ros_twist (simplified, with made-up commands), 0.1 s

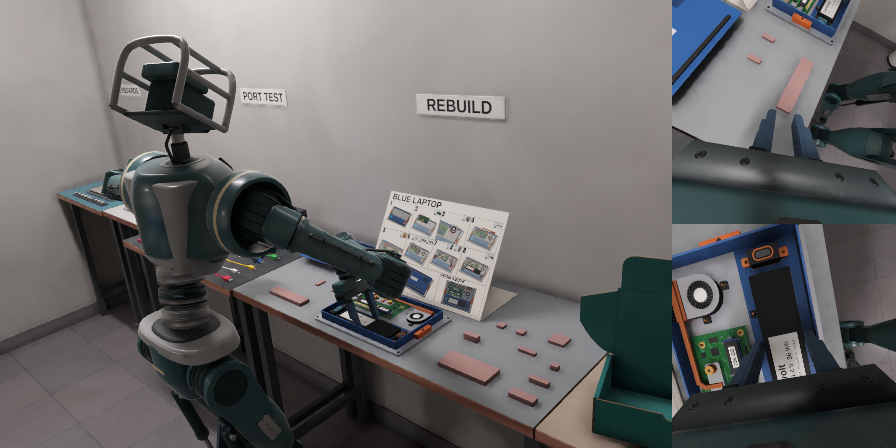R 359 -199 29, 0 -35 -94, -100 0 0, 57. L 339 236 112, 17 -61 -77, -96 -27 0, 23. Base. Camera -592 -1210 811, 62 71 -34, 72 -68 -11

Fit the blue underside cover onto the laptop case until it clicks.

right_twist: {linear: {x: -0.002, y: -0.005, z: 0.055}, angular: {x: 0.00, y: 0.00, z: 0.00}}
right_gripper: {position: 0.069}
left_twist: {linear: {x: 0.000, y: 0.000, z: 0.000}, angular: {x: 0.00, y: 0.00, z: 0.00}}
left_gripper: {position: 0.023}
cmd_vel: {linear: {x: 0.000, y: 0.000}, angular: {z: 0.00}}
